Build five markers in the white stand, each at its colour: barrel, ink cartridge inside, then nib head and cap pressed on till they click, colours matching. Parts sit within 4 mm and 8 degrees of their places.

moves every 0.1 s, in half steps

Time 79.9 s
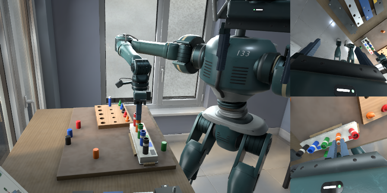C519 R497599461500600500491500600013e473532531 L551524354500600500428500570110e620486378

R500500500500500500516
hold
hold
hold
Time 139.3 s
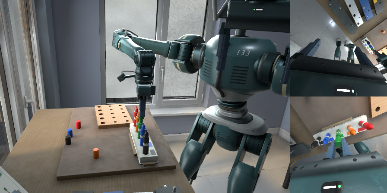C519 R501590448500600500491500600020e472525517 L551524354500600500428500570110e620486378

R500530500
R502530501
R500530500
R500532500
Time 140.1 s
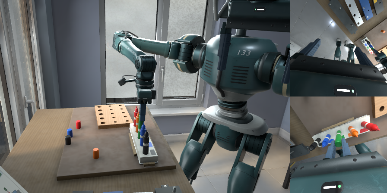C519 R501593447499600499491501600020e472527516 L551523354500600500428500570110e620486378

R499504504
R499500504
hold
hold
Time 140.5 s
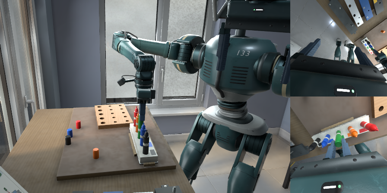C519 R501593448500600499491501600020e472527517 L551523354500600500428500570110e620486378

hold
R500500500500500500515
hold
hold
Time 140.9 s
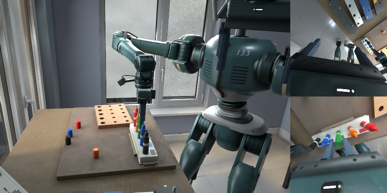C519 R501593448500600499491501600033e472527517 L551523354500600500428500570110e620486378

hold
R500498500
R500480500
R497462497
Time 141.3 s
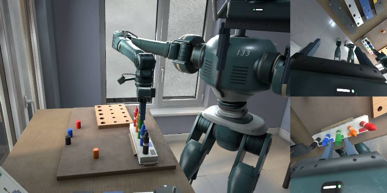C519 R501590448500600499491501600035e472527517 L551523354500600500428500570110e620486378

R480452486
R459456474
R440484463e502492478
R428518455e500502472
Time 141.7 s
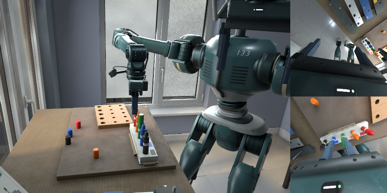C519 R491585442500600500491500600035e473524515 L551524354500600500428500570110e620486378

R425540453502500501500
R425546453
R425548453
R426550454
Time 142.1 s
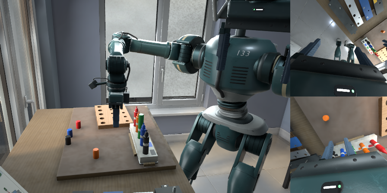C519 R476594432500600500491500600035e472528507 L551523354500600500428500570110e620486378

R428552455
R431554455
R443556462
R459554474
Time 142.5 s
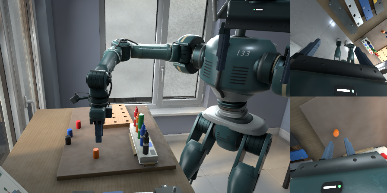C519 R463605423500600500491500600035e474534497 L551524354500600500428500570110e620486378

R478544486
R491534495
R498522499500500500500
R498512499
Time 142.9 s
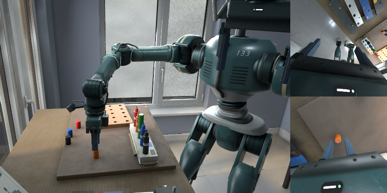C519 R461611422500600500491500600035e474538494 L551523354500600500428500570110e620486378

hold
hold
hold
R501520498
R501538496
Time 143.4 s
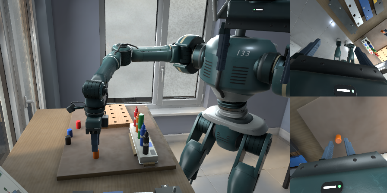C519 R461613422500600500491500600035e474539493 L551523354500600500428500570110e620486378

R501538496
R500522497
hold
hold
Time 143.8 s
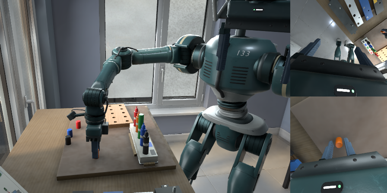C519 R461618421500600500491500600035e475542492 L551524354500600500428500570110e620486378

R500500500
hold
R500500500500500500479
hold
hold
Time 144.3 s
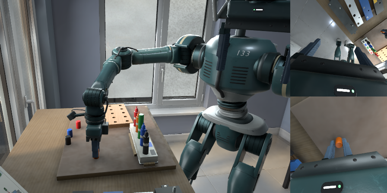C519 R461618421500600500491500600021e475542492 L551524354500600500428500570110e620486378

hold
R502498501
R506482508500500500492
R513464516
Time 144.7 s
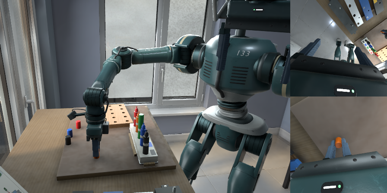C519 R461617422500600500491500600020e475541493 L551524354500600500428500570110e620486378

R528452532e487464541
R545448546e488462555
R555444556e489464566
R558444562e492468572
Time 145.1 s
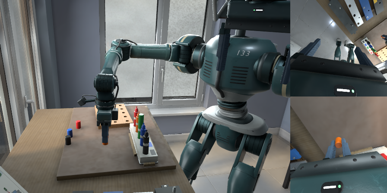C519 R469606430499600500491500600020e472534504 L551524354500600500428500570110e620487378

R557442563e496468567
R558442564e500472562
R559440563e503474562
R559440563
